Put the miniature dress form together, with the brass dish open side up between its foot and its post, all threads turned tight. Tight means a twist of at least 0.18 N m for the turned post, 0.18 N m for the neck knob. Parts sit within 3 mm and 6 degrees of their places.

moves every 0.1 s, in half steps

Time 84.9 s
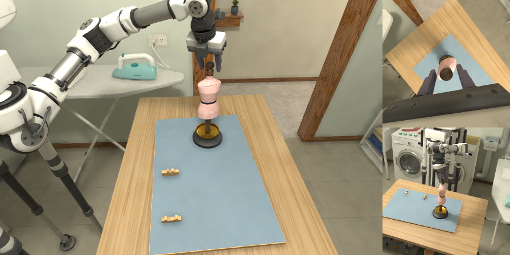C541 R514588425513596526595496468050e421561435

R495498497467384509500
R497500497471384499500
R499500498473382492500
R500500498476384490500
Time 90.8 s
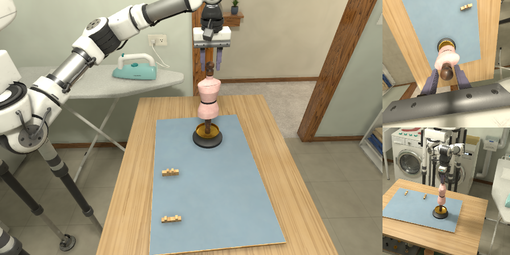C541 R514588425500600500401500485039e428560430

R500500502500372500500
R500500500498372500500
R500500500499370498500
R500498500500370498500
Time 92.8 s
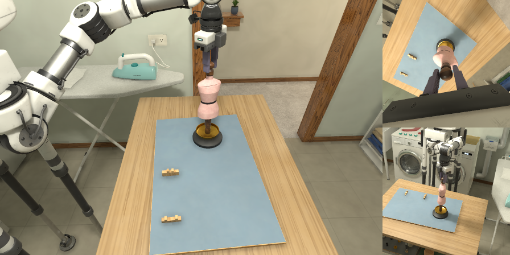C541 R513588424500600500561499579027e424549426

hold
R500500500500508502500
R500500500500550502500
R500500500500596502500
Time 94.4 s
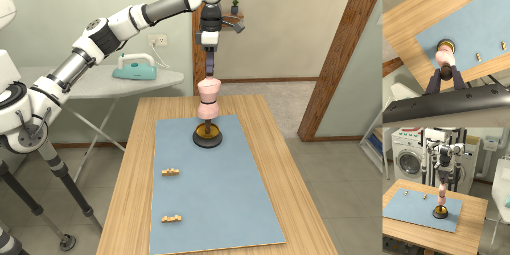C541 R513588424500600499474499404026e428561431

R501502502504628501500
R502502500502630499500
R502502500502630499500e500496500
R502502500502630499500
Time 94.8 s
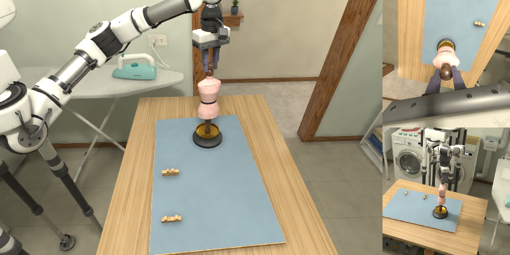C541 R513588424499600500409499459026e429563431

R502502500502628499500
R502502500500630500500
R502502500500630500500e498496500
R502502500500630500500
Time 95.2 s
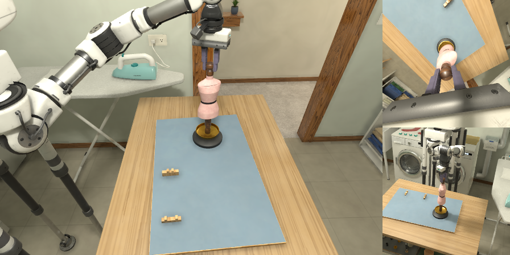C541 R513588424500600500411500545026e429563431

R500502500500628500500
R500502498500620500513
R500502498500580500500
R500502498500536500500
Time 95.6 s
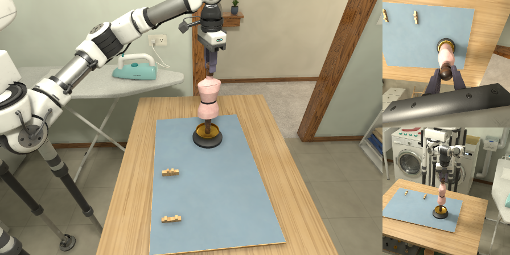C541 R513588424500600500467500594026e430564431

hold
R500502500
hold
hold
hold
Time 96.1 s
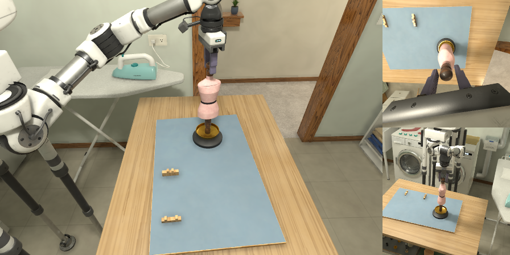C541 R513589424500600500471500596039e429564431

R500500500500450500500
R502500500500400500500
R502498500500372500500e493478494
R502498500500372500500
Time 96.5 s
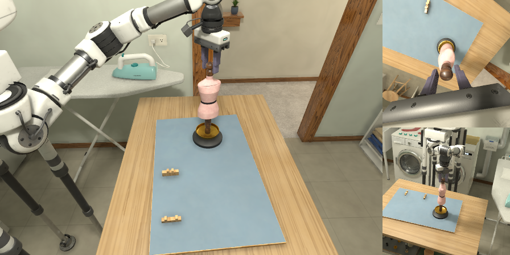C541 R514589424500600500426500567039e429562431

R500498500500372498500
R500500502500370498500
R500500502499370498500
R500500502498370500500
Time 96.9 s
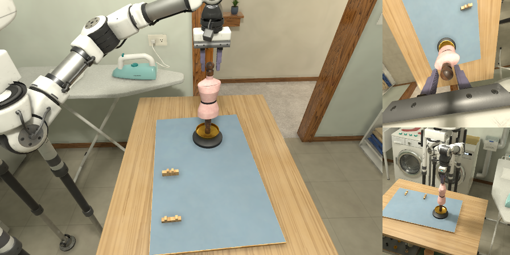C541 R514589425500600500401500485039e428559430

R500500500498372500500
R500500500500370500500
R498500501500370498500
R498498501500370498500
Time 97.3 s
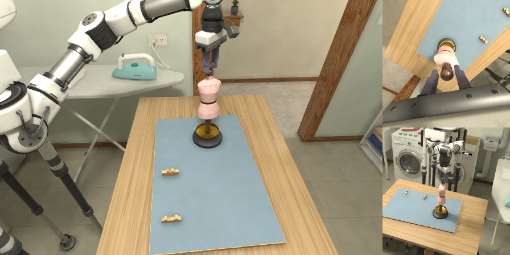C541 R513589425500600500450500414039e427555429

R500500500499372498500
R500500500499372498500
R500500500498372500500e497494497
R498498500498370500500
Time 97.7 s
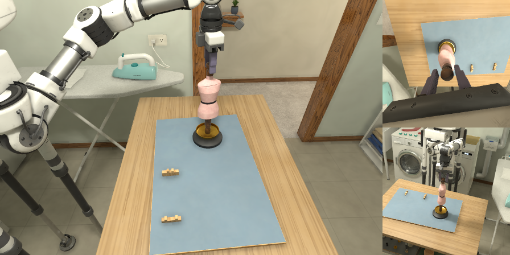C541 R513589425500600500535500406039e425552428

R500500498500370500500e502504500
R500500500500370500500
R500502498498372500500e500500500
R500500500500372498500e500504502
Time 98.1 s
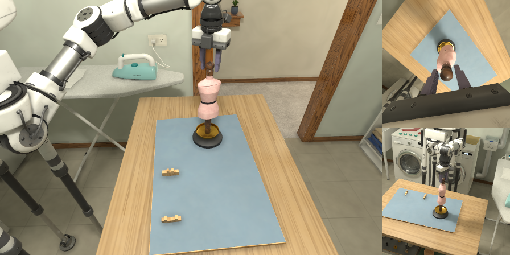C541 R513589425500600500595500468039e425552427

R500500498500372498500
R500500500500370500500e500502500
R500498500498370500500e502502500
R500500500498378500461
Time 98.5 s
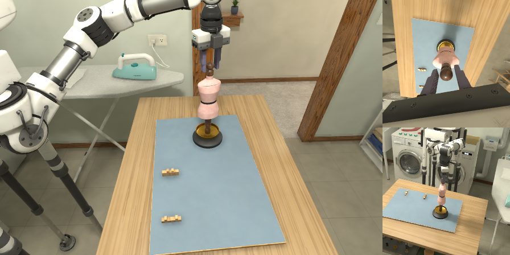C541 R513589424500600500585500553039e425552428

R500500500500420500500
R500500500500466500500
R500500498
hold
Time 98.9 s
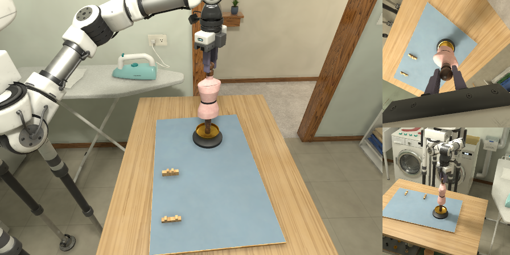C541 R513589424500600500560500580027e425551427

hold
R500500500500508500500
R500500500500550500500
R500500500500596500500
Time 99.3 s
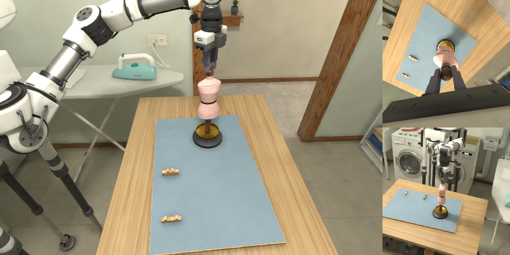C541 R513589424500600500569500572026e425552427

R500502500500622500500
R500502500502628500500
R500502500502628500500
R500502502501630502500
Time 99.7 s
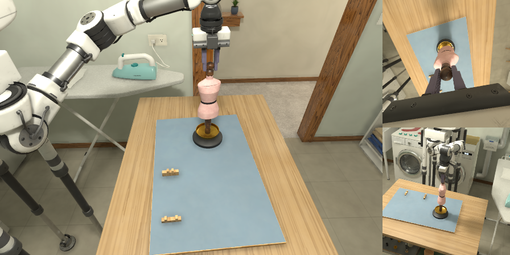C541 R513589424501600500600499495026e426556429

R500502502501630502500
R500502502501630502500
R500502502501628502500
R500502502501628502500
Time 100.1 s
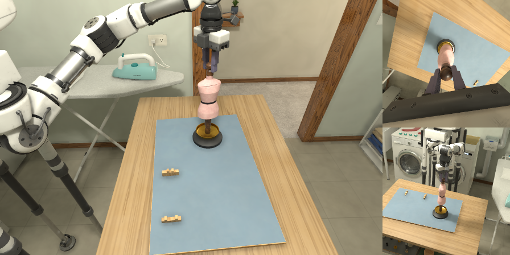C541 R513589424501600499559499419026e427559430

R500502502504628501500
R500502502504630501500
R500502502504630501500
R501502502504630501500
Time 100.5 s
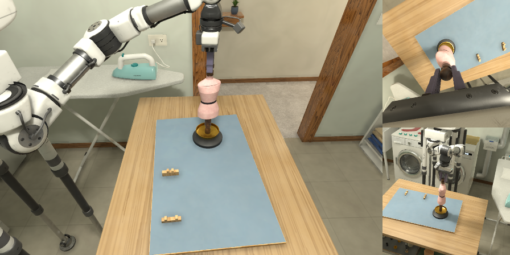C541 R513589424500600499474499403026e429562431

R501502502504628501500e500498498
R501502502504628501500
R501502502502628499500
R502502500502630499500
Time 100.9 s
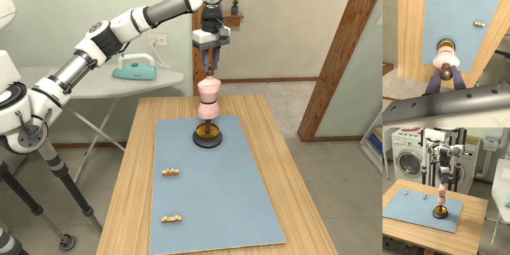C541 R513589424499600500409499458026e429563431

R502502500502630499500e498498501
R502502500502630499500e496486499
R502502500500630500500
R502502500500630500500
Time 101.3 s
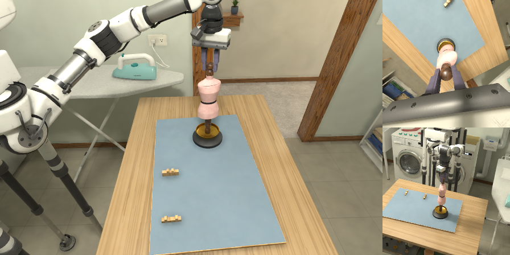C541 R513589424500600500411500545026e429562431

R502502500500628500500
R500502500500620500513
R500502500500580500500
hold
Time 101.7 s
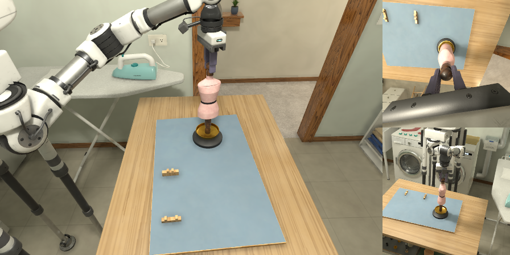C541 R513589424500600500467500594026e429564431

R502502499502506500500
hold
R500500498500500500500
hold
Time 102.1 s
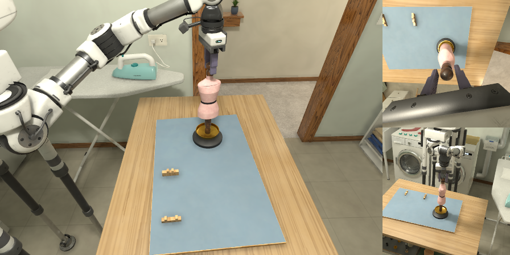C541 R514589424500600500469500595039e430565431

hold
hold
R500500500500452500500
R502500500500402500500
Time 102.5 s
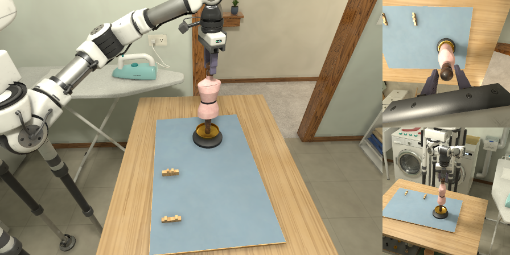C541 R513589424500600500461500592039e430564431

R501500502500374500500
R500498500500372500500
R500498502500370498500
R500500500499370498500
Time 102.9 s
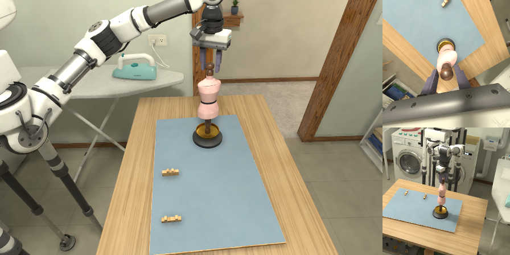C541 R514589424500600500404499528039e429562431

R500500502499372498500
R500500502498372500500
R500498502500372500500
R500500502500370500500
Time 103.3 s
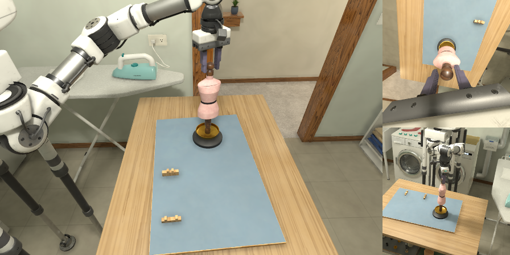C541 R513589425499600500417499444039e428559430

R500500500500370498500
R500500500499370498500
R500500500499372498500
R500498500500372500500
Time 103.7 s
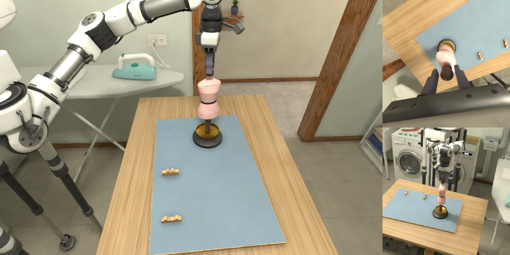C541 R513589425500600500491500400039e426556429

R498500500500372500500
R498500500500372498500
R500500500499372498500e494492499
R500498498499372498500
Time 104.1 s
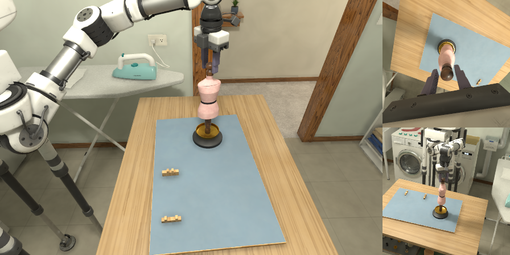C541 R513589425500600500571500430039e425552428

R500500498498370500500e501506502
R500500500500370500500
R500502500498372500500e501504502
R500500500500372500500e502502500
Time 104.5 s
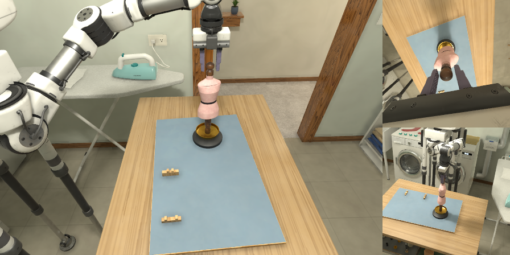C541 R513589424500600500599500511039e425552428

R500500498498372500500
R500500498500378500461
R500498500500420500500
R500500500500466500500
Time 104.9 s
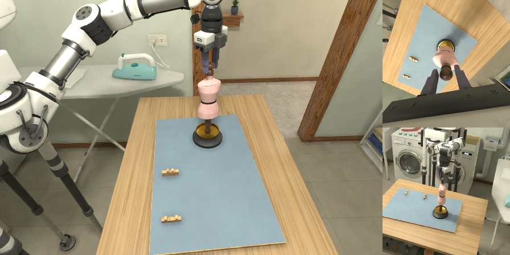C541 R513589424500600500563500577039e425550427

hold
hold
hold
R500500500500508500500
